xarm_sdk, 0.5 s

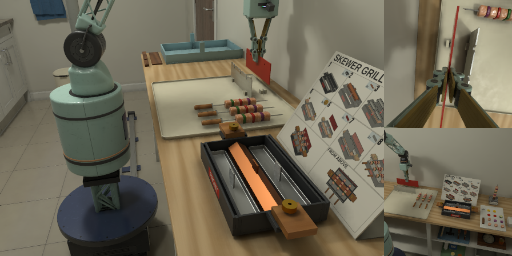R 724 -72 144, 0 -1 -100, -100 4 0, 3. Base. Camera 189 -1305 482, 17 88 -45, 98 -21 -3
arm.set_servo_cartesian([724.0, -71.8, 143.7, -180.0, -0.4, -92.1])
arm.set_gripper_position(17)
base.move(0.0, 0.0, 0.0)

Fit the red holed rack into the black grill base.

arm.set_servo_cartesian([689.2, -201.7, 194.4, -180.0, 0.2, -92.1])
arm.set_gripper_position(0)
base.move(0.0, -0.1, 0.0)
